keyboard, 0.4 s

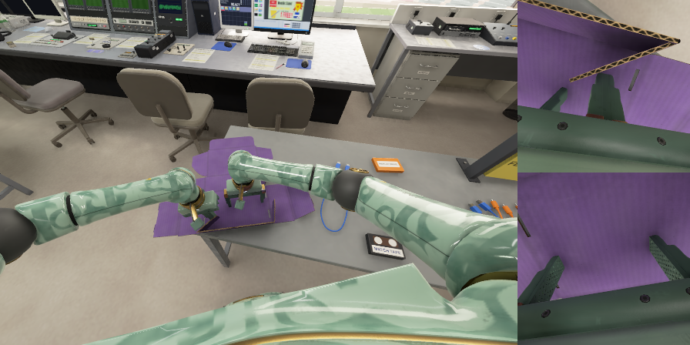R -48 611 332, 0 100 0, -99 0 -15, 110. L -160 596 265, 22 98 2, -97 22 -13, 0. Base. Head -11 53. Camera 626, 0 79 61, 100 0 0

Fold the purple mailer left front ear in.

L> a74 r7 w54 k1 j8
